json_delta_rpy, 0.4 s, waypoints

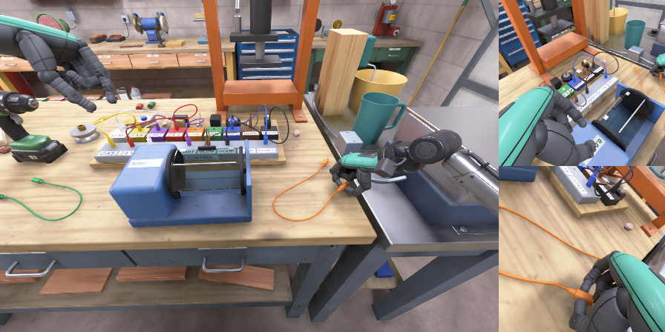R 525 -192 7, -5 6 -100, 80 60 0, 2, tips 18 34 106, 18 59 109, 6 44 67, -10 42 60, -22 40 54. L 426 297 280, -16 -45 -88, -95 31 1, 10, tips 15 -29 124, 15 -65 126, 7 -43 74, -10 -40 66, -22 -39 59. Base. Head 7 34. Camera 141 10 408, 75 10 -66, 12 -99 -1

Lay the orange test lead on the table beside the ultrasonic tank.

{"right": {"position": {"x": 0.0, "y": 0.0, "z": -14.0}, "rotation": {"roll": 0.3, "pitch": -0.4, "yaw": 0.0}, "grip": 0.01, "thumb": {"thumb_x": 0.0, "thumb_y": 1.5, "thumb_z": -0.5}, "index": {"index_x": 0.3, "index_y": -2.1, "index_z": -0.7}, "middle": {"middle_x": 0.0, "middle_y": 0.0, "middle_z": 0.1}, "ring": {"ring_x": -0.1, "ring_y": 0.0, "ring_z": -0.5}, "little": {"little_x": 0.6, "little_y": 0.0, "little_z": -0.8}}, "left": {"position": {"x": -0.6, "y": 0.5, "z": 0.7}, "thumb": {"thumb_x": -0.1, "thumb_y": 0.1, "thumb_z": 0.0}, "index": {"index_x": -0.2, "index_y": 0.7, "index_z": 0.0}, "middle": {"middle_x": -0.1, "middle_y": -0.1, "middle_z": 0.2}, "ring": {"ring_x": -0.2, "ring_y": -0.3, "ring_z": -0.8}, "little": {"little_x": 1.0, "little_y": 0.0, "little_z": -0.7}}, "base": {"forward": 0.0, "left": -0.4, "turn_left": 0.0}, "head": {"pan": -0.1, "tilt": 0.0}}
